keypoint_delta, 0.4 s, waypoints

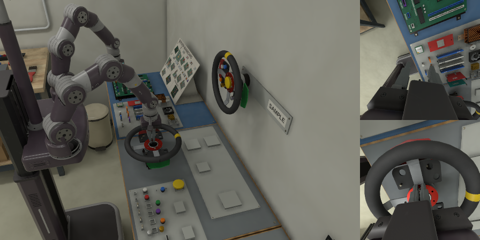R -121 985 1132, 1 100 1, 97 -1 24, 7. L -349 889 1535, 1 100 0, 97 -1 -24, 46. Base. Camera 1951, 1 61 79, 100 -2 0

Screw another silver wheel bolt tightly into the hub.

R499500498510499520487500479 L500500499499499501499499501 B500500500
